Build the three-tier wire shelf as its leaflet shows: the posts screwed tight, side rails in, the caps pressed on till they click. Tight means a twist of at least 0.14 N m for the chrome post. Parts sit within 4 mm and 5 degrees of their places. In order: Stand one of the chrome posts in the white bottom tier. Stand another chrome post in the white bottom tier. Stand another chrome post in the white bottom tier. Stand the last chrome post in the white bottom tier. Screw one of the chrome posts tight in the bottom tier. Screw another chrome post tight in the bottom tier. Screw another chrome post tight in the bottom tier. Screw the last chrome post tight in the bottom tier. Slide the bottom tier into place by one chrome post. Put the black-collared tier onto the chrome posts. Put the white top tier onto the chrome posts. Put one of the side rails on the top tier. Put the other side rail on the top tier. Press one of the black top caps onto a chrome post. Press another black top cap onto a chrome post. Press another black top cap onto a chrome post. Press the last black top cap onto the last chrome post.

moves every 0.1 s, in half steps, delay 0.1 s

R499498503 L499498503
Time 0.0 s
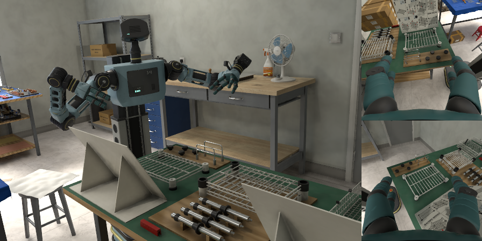C515 R414574613583555511520489403111t519434631i519566631m481566631r481434631e350601654 L550582679439555444440514579112t519566631i519434631m481434631r481566631e552587771

R499494503 L499494503
R499480503e500482500 L499480503e499482498
R499462503e500462500 L499462503e499464498
R499444503e499444498 L499444503e501446497
R499432503e498436494 L499432503e503440495
R499434503e498438494 L499434503e503442495
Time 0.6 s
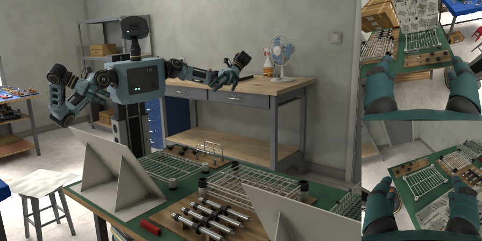C515 R414569613583555511520489403111t519434631i519566631m481566631r481434631e350596654 L550577679439555444440514579112t519566631i519434631m481434631r481566631e552582771

R499440503e499442496 L499440503e501446496
R501446502e500446500 L499446503e499448498
R499450503e501448502 L499450503e498448501
R499462503e502458506 L499462503e499452503
hold
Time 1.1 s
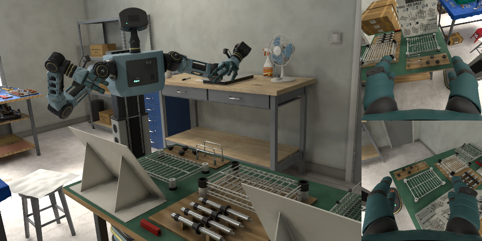C515 R414557613583555511520489403111t519434631i519566631m481566631r481434631e349585654 L550566679439555444440514579112t519566631i519434631m481434631r481566631e553571770

hold
hold
hold
hold
B500502498
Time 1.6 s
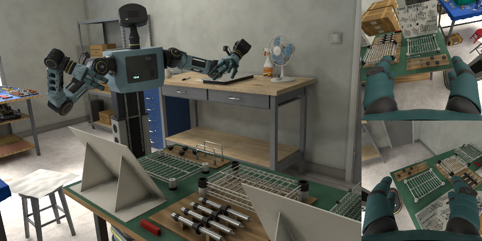C515 R414555613583555511520489403111t519434631i519566631m481566631r481434631e350582654 L550563679439555444440514579112t519566631i519434631m481434631r481566631e552567771

B499505493
B499510487
B499514482
B499519477
B498523471
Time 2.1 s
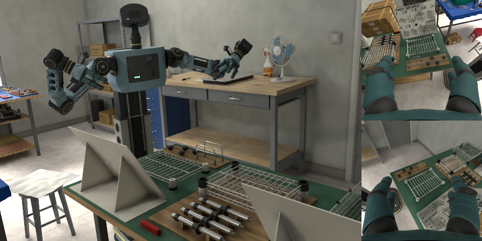C515 R412555616583555507516489402111t519434631i519566631m481566631r481434631e350581659 L551563677437555446443514581112t519566631i519434631m481434631r481566631e556567769

B498527466
L501498504 B498531461
B498536456
B497539450
B497543446
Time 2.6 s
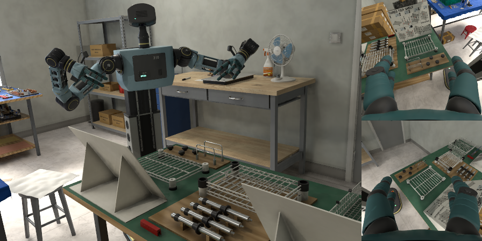C515 R408555629584555496502489401111t519434631i519566631m481566631r481434631e351581679 L553563671430555455455514588112t519566631i519434631m481434631r481566631e570567762

B498546442
B498550438
B498553433
B497556430
B498558427
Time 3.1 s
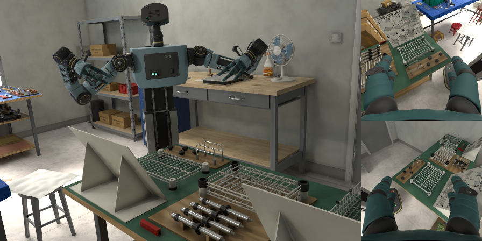C515 R404555651581555477480489403111t519434631i519566631m481566631r481434631e360581711 L555563659422555472476514596112t519566631i519434631m481434631r481566631e591567745

B498561423
B498563420
B498565418
B498567416
B498569413
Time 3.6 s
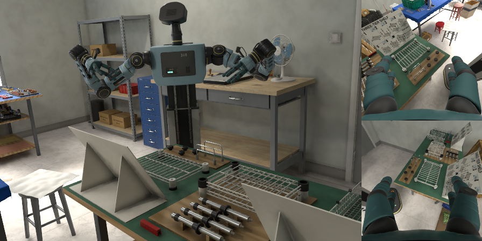C515 R407555680571555456453489412111t519434631i519566631m481566631r481434631e380581749 L554563645417555495503514599112t519566631i519434631m481434631r481566631e612567718

B498570412
B498571411
B499572410
B499572409
B499572409
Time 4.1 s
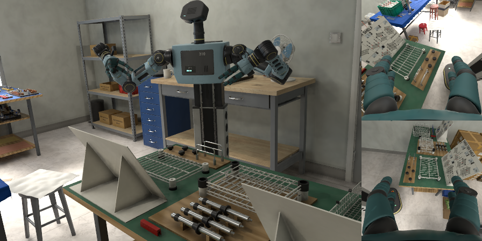C515 R419555710553555435428489431111t519434631i519566631m481566631r481434631e416581783 L548563630420555522535514593112t519566631i519434631m481434631r481566631e626567681

B498572410
B498572410
B498571411
B498570411
B498569413
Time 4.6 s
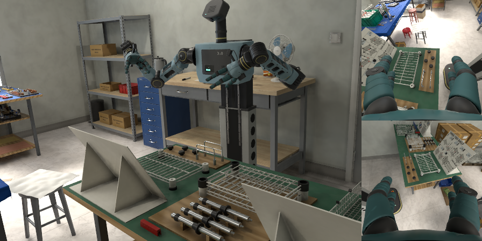C515 R441555734530555422410489458111t519434631i519566631m481566631r481434631e461581805 L538563617431555546562514577112t519566631i519434631m481434631r481566631e627567641

B499567415
B499566418
B498564420
B497562422
B498559425
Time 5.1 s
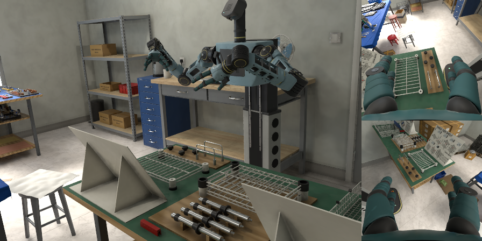C515 R467555749505555416401489487111t519434631i519566631m481566631r481434631e508581811 L525563609448555565582514555112t519566631i519434631m481434631r481566631e617567605

B498556429
B498553433
B497550437
B498547441
B498544445
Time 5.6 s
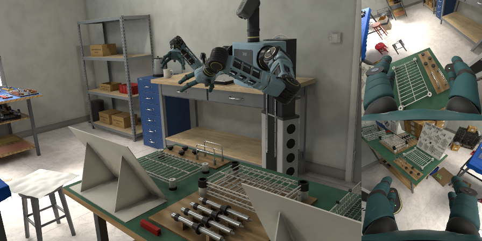C515 R490555755485555418401489511111t519434631i519566631m481566631r481434631e546581806 L512563605465555576593514533112t519566631i519434631m481434631r481566631e600567578

B498540450
B497536455
B498532459
B498528464
B498524470
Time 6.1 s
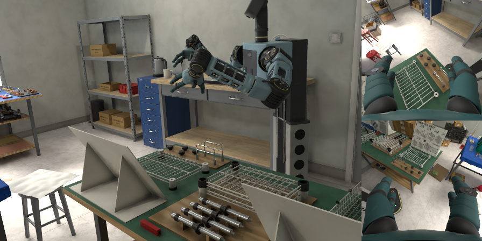C515 R507555756471555421404489527111t519434631i519566631m481566631r481434631e572581796 L504563605478555580598514517112t519566631i519434631m481434631r481566631e585567562

R501500502 B498520476
B499515481
B499511486
B499507491
hold
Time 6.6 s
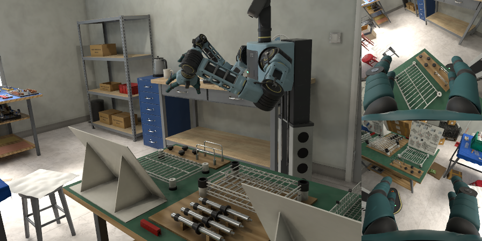C515 R514555756466555424407489534111t519434631i519566631m481566631r481434631e583581790 L500563605484555582599514510112t519566631i519434631m481434631r481566631e577567556

hold
hold
hold
hold
hold
B501502498
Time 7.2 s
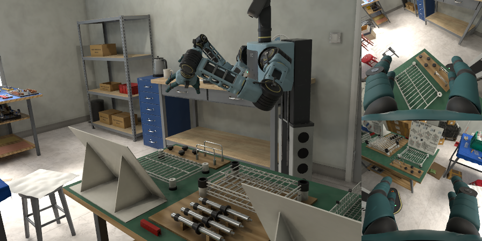C515 R515555756465555424407489535111t519434631i519566631m481566631r481434631e584581789 L500563605484555582599514510112t519566631i519434631m481434631r481566631e577567555

B507508489
B515516478
B518519473
B512514481
hold
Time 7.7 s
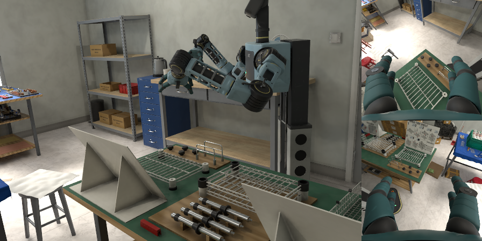C515 R514555755461555426409489540111t519434631i519566631m481566631r481434631e586581785 L490563606489555583599514504112t519566631i519434631m481434631r481566631e566567552

hold
hold
hold
hold
hold
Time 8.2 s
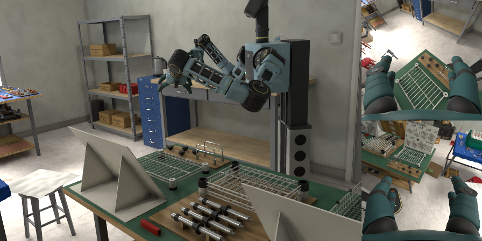C515 R516555756460554426409489541111t519434631i519566631m481566631r481434631e586581784 L491562607489556582599514503112t519566631i519434631m481434631r481566631e564567551

hold
hold
hold
hold
hold
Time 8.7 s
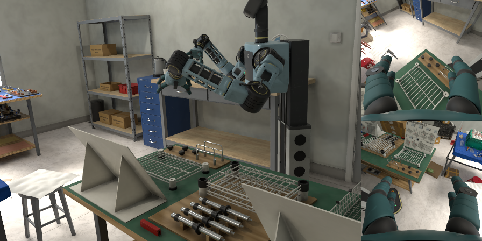C515 R515555756460555426409489541111t519434631i519566631m481566631r481434631e586581784 L490563606489555583599514503112t519566631i519434631m481434631r481566631e564567551

hold
hold
L499492498509494495500t500493500i500507500m500507500r500493500
L496482499521486487500t500488500i500512500m500512500r500488500
L484466497542470472500t500488500i500512500m500512500r500488500
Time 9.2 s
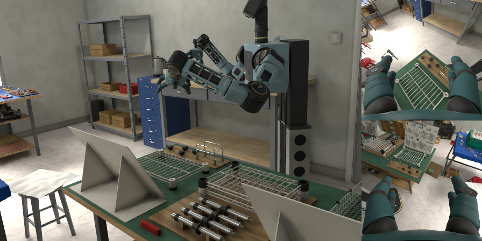C515 R515555756461555426409489541111t519434631i519566631m481566631r481434631e586581784 L490562606489554584599513505110t519563631i519437631m481437631r481563631e564567551

L475452493561458460500t500489500i500511500m500511500r500489500
L465442482578448448500t500489500i500511500m500511500r500489500
L459436469588444441500t500489500i500511500m500511500r500489500
L453436450593444435500t500489500i500511500m500511500r500489500
L450440434596446432500t500489500i500511500m500511500r500489500
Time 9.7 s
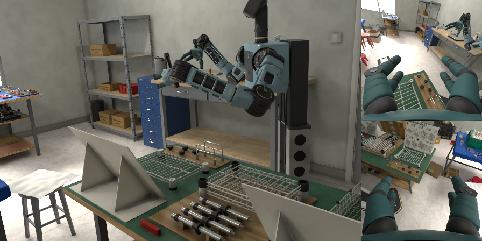C515 R515555756461555426409489541111t519434631i519566631m481566631r481434631e586581784 L483552604473519594591474531075t519544631i519454631m481454631r481546631e568571551

L448446416598450431500t500489500i500511500m500511500r500489500
L448452401600452431500t500489500i500511500m500511500r500489500
L449462386602456432500t500488500i500512500m500512500r500488500
L452472375605458433500t500489500i500512500m500512500r500488500
L457486365606460437500t500494500i500511500m500511500r500489500
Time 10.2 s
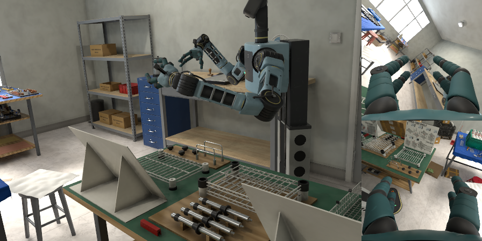C515 R515555755461555426409489541111t519434631i519566631m481566631r481434631e586581784 L472541586442480579555419520043t519528631i519469632m481469632r481531632e575576551

L463498357608462438500t500496500i500506500m500506500r500494500
L469512348609464440500t500497499i500504499m500504499r500496499
L475524342612464443500t500499500
L485538339613464447500
L493550339615464451500
